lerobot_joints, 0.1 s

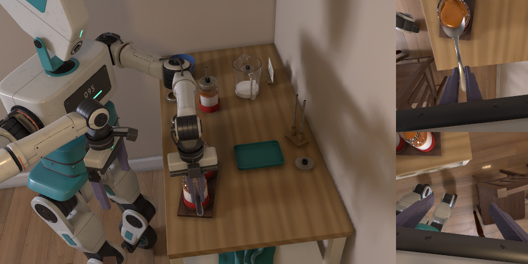R joints 129 50 -106 123 -61 89 -122, 340 -189 262, 0 0 -100, 21 -98 0, 128. L joints 92 -9 -80 51 -95 95 3, 532 -81 178, 4 -4 -100, 83 56 1, 14. Torso joints 359. Base. Camera 958 -762 1163, -37 64 -67, 89 44 -8
{"right_j1.pos": 129.1, "right_j2.pos": 49.8, "right_j3.pos": -105.7, "right_j4.pos": 123.3, "right_j5.pos": -61.3, "right_j6.pos": 89.3, "right_j7.pos": -122.0, "right_grip.pos": 100, "left_j1.pos": 91.5, "left_j2.pos": -8.7, "left_j3.pos": -80.3, "left_j4.pos": 50.6, "left_j5.pos": -95.5, "left_j6.pos": 95.1, "left_j7.pos": 2.9, "left_grip.pos": 11, "t1.pos": 358.8, "forward.pos": 0.0, "left.pos": 0.0, "turn_left.pos": 0.0}

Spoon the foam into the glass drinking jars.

{"right_j1.pos": 129.1, "right_j2.pos": 49.7, "right_j3.pos": -105.7, "right_j4.pos": 123.3, "right_j5.pos": -61.3, "right_j6.pos": 89.3, "right_j7.pos": -121.9, "right_grip.pos": 100, "left_j1.pos": 91.2, "left_j2.pos": -6.0, "left_j3.pos": -79.7, "left_j4.pos": 55.6, "left_j5.pos": -95.7, "left_j6.pos": 93.8, "left_j7.pos": 5.0, "left_grip.pos": 0, "t1.pos": 358.9, "forward.pos": 0.0, "left.pos": 0.0, "turn_left.pos": 0.0}
